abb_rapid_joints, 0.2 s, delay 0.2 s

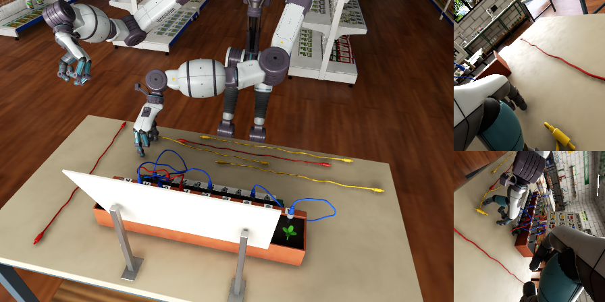R joints 29 49 12 94 78 -77 -89, 691 -563 252, 62 -17 -77, 26 96 0, 11, tips 24 36 133, 26 81 135, 9 54 93. L joints 71 -4 -85 71 23 -77 71, 689 -292 20, 1 9 -100, -99 13 0, 51, tips 20 -14 153, 21 -117 154, 9 -55 92. Torso joints 552. Base. Camera 1590 177 861, -74 -13 -66, -20 98 4
T_ROB_R: MoveAbsJ [28.7,48.6,12.0,93.6,78.3,-77.1,-89.5], vmax, fine, tool0;
T_ROB_R: g_MoveTo 11.3;
T_ROB_R: Set_thumb [24.5,35.8,132.7];
T_ROB_R: Set_index [26.1,81.1,135.5];
T_ROB_R: Set_middle [8.8,54.0,93.2];
T_ROB_L: MoveAbsJ [70.5,-4.3,-85.4,70.7,22.9,-77.5,70.8], vmax, fine, tool0;
T_ROB_L: g_MoveTo 51.0;
T_ROB_L: Set_thumb [20.4,-14.3,153.0];
T_ROB_L: Set_index [21.2,-116.8,153.6];
T_ROB_L: Set_middle [8.6,-54.6,92.4];
Set_torso [552.3];
Set_base [0.0,0.0,0.0];

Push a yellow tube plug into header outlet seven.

T_ROB_R: MoveAbsJ [28.8,48.6,12.1,93.7,78.3,-77.1,-89.4], vmax, fine, tool0;
T_ROB_R: g_MoveTo 11.0;
T_ROB_R: Set_thumb [24.2,35.5,133.6];
T_ROB_R: Set_index [26.0,80.4,134.7];
T_ROB_R: Set_middle [8.8,54.0,93.3];
T_ROB_L: MoveAbsJ [71.0,-3.6,-84.9,72.8,22.7,-79.0,70.8], vmax, fine, tool0;
T_ROB_L: g_MoveTo 59.8;
T_ROB_L: Set_thumb [21.4,-2.9,152.5];
T_ROB_L: Set_index [21.3,-107.6,155.0];
T_ROB_L: Set_middle [8.6,-54.0,92.2];
Set_base [-0.1,0.1,0.0];
